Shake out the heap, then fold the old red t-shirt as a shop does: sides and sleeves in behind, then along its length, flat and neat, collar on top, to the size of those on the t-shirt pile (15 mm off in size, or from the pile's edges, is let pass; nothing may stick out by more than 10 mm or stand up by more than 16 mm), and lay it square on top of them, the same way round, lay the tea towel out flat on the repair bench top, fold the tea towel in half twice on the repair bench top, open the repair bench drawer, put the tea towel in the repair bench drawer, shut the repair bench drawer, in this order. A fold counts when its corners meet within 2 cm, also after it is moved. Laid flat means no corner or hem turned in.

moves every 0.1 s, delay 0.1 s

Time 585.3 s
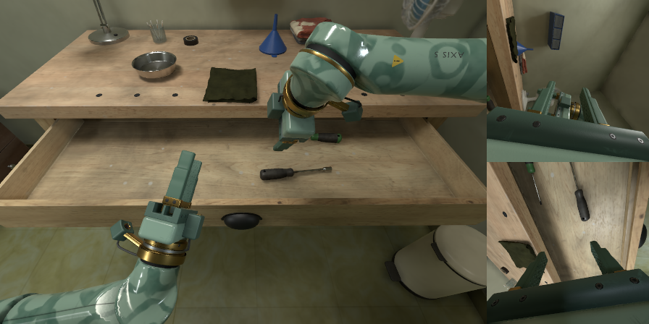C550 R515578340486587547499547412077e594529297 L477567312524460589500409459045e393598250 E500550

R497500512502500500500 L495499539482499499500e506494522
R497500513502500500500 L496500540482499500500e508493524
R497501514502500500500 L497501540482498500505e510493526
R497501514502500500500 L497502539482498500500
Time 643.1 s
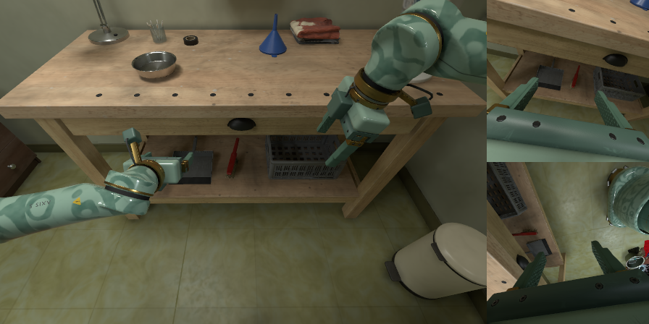C550 R540580329479597509499509400081e612529284 L450607345501553585600500499100e382572271 E500550

hold
hold
hold
hold
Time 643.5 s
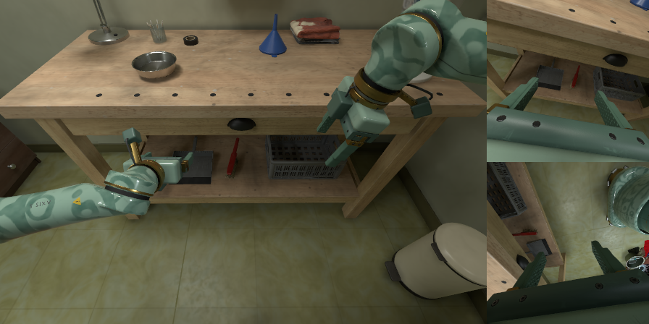C550 R540580329479597509499509400081e612529284 L450607345501553585600500499100e382572271 E500550

done
